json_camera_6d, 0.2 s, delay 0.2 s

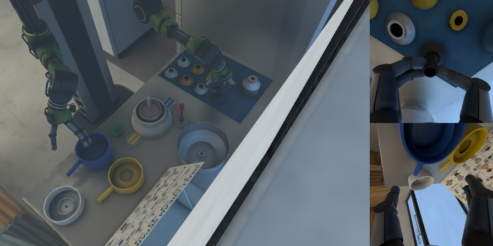R -415 78 1011, 22 92 33, 95 -12 -30, 126, tips 0 -75 146, 12 74 147, -12 74 147. L 152 -151 1275, -1 53 85, 100 6 -3, 17, tips 0 18 129, 12 -17 131, -12 -16 131. Base. Camera 1844, 1 -53 -85
{"right": {"position": [-0.415, 0.078, 1.011], "rotation": [0.231, -0.374, 0.898, 0.947, -0.123, -0.296], "gripper": 0.126, "thumb": [0.000, -0.075, 0.146], "index": [0.012, 0.074, 0.147], "middle": [-0.012, 0.074, 0.147]}, "left": {"position": [0.152, -0.151, 1.275], "rotation": [0.070, -0.843, 0.533, 0.998, 0.063, -0.032], "gripper": 0.017, "thumb": [0.000, 0.018, 0.129], "index": [0.012, -0.017, 0.131], "middle": [-0.012, -0.016, 0.131]}, "base": [0.000, 0.000, 0.000]}

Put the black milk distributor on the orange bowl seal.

{"right": {"position": [-0.415, 0.078, 1.011], "rotation": [0.232, -0.374, 0.898, 0.947, -0.124, -0.296], "gripper": 0.126, "thumb": [0.000, -0.075, 0.146], "index": [0.012, 0.074, 0.147], "middle": [-0.012, 0.074, 0.147]}, "left": {"position": [0.077, -0.162, 1.199], "rotation": [0.088, -0.842, 0.533, 0.996, 0.079, -0.041], "gripper": 0.002, "thumb": [0.000, 0.012, 0.126], "index": [0.012, -0.011, 0.128], "middle": [-0.012, -0.011, 0.129]}, "base": [0.000, 0.000, 0.000]}
